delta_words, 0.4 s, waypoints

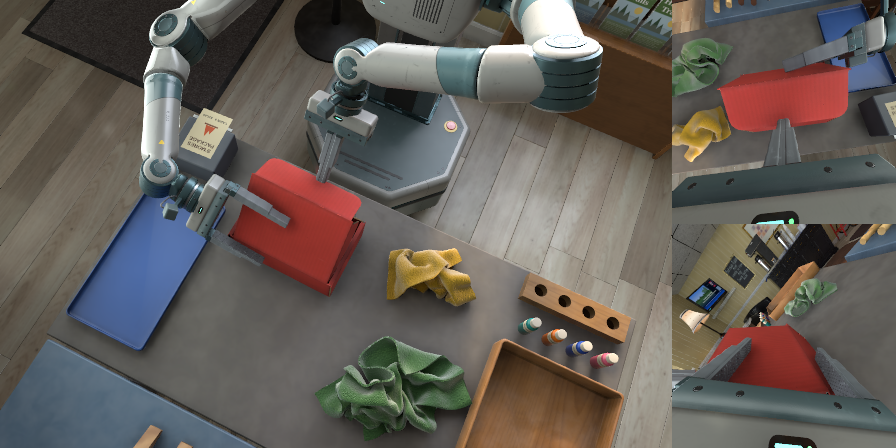R -87 1100 377, 87 27 -42, -44 81 -38, 119. L 21 1042 502, -22 87 -44, -89 0 45, 0. Base. Camera 1224, 4 93 35, 100 -5 0

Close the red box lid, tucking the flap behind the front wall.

R right 1 down 5 away 4 tipnear 3 ccw 1 tipleft 2 close 1 L left 7 down 37 near 17 tipaway 0 B500500500
